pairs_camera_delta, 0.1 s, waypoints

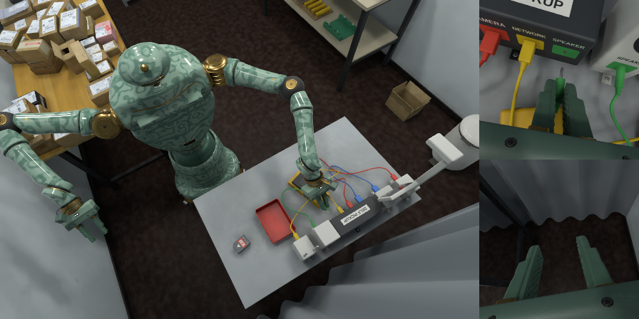R -516 274 964, 50 81 29, -81 56 -17, 40. L 333 181 1036, 41 80 44, -85 51 -14, 10. Base. Camera 1104, -11 -43 -90

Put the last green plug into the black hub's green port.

R: position x=+0 y=+0 z=+0 | L: position x=+2 y=+2 z=-1 rotation rx=+0.1 ry=+0.7 rz=+2.0 grip=-5 | base forward=+0 left=+0 turn_left=+0.0
